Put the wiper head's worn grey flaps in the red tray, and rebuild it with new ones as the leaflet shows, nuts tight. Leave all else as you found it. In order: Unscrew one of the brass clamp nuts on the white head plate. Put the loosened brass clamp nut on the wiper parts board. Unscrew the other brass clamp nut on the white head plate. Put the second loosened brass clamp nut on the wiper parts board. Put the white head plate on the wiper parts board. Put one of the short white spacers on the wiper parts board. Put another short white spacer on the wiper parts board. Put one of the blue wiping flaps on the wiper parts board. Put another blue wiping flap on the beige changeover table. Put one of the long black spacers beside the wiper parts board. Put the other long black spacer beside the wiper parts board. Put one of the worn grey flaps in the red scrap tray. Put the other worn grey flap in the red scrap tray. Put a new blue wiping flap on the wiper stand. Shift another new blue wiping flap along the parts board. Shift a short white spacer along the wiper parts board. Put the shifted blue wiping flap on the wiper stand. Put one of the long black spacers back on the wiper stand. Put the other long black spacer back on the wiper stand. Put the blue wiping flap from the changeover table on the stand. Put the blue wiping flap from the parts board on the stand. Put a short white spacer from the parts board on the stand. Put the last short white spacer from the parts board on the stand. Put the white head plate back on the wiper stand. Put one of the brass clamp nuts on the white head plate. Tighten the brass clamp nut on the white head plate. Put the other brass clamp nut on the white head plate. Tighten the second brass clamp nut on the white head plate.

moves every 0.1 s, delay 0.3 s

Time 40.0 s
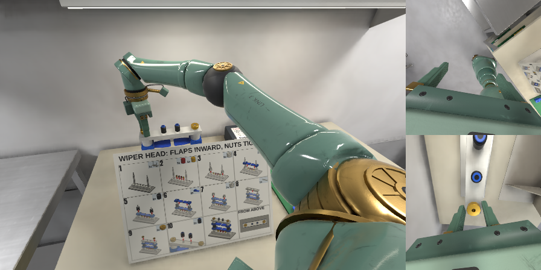C535 R449591384500600500549500413038e511534346 L378542234500600501566500575110e394502165 E451535

R500499500500485500500
R500499500500471500500
R500499500500457500500
R500499500500448501500
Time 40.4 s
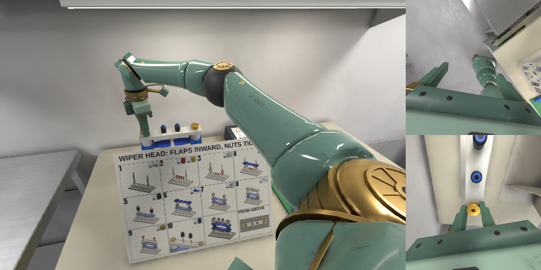C535 R449591384500600500550500414029e511534346 L378542234500600501566500575110e394502165 E451535

R500499499500444501500
R501499499500443501500
R501499499500443501500
R501499499500443501500
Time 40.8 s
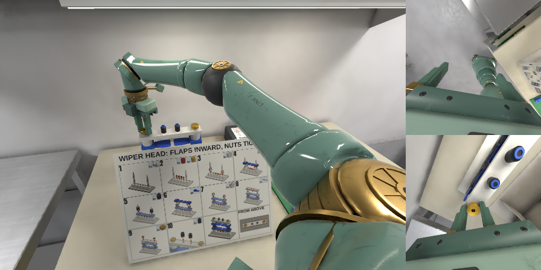C535 R449591384500600500590500457029e511533346 L379542234500600501566500575110e394502165 E451535

R501499499500443501500
R501499499500443501500
R501499499500443501500
R501499499499442501500
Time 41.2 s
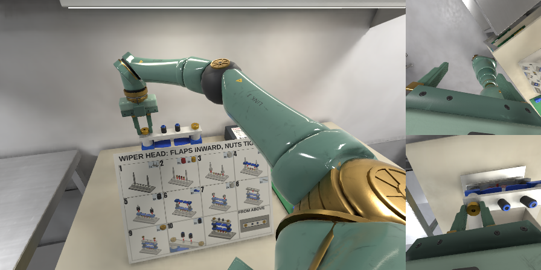C535 R449590384501600500592499540029e510532346 L379542234500600501566500575110e394502165 E451535

R501499500499442501500
R501499500499443501500
R501499500499443501500
R502499500499443501500
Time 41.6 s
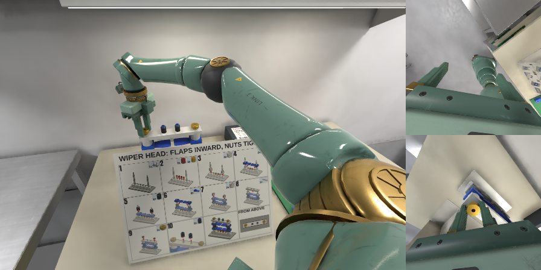C535 R449590384501600501529499596029e510531345 L379542234500600501566500575110e394502165 E451535

R502499500500443501500
R501499500500443500500
R501499500500443500500
R501499501500445501500
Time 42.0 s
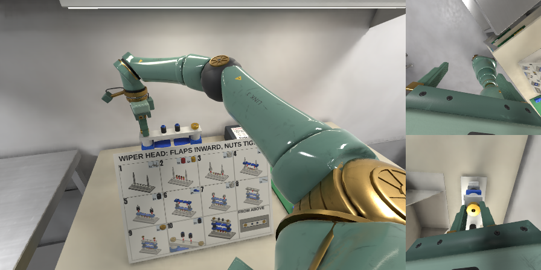C535 R449590384500600500446500584029e511530346 L379542234500600501566500575110e394502165 E451535

R501500500500453501500
R501499500500464500500
R501497500500479500500
R500496500
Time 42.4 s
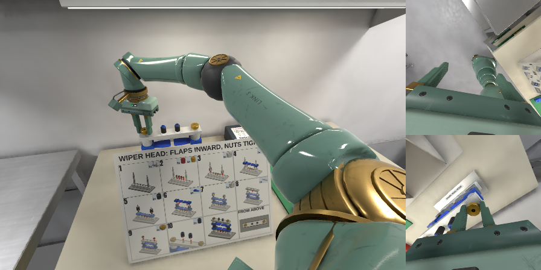C535 R449590384500600500400500506029e511529346 L379542234500600501566500575110e394502165 E451535

R501497500
hold
hold
R502489501501501500500
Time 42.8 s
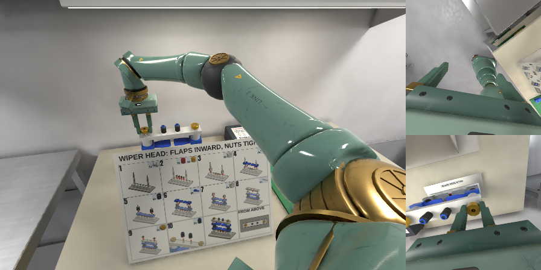C535 R449590384500600499402500480029e510529345 L379542234500600501566500575110e394502165 E451535

R505479504501504500500
R517479513500512500500
R530485521499521500500
R542493529500530500500
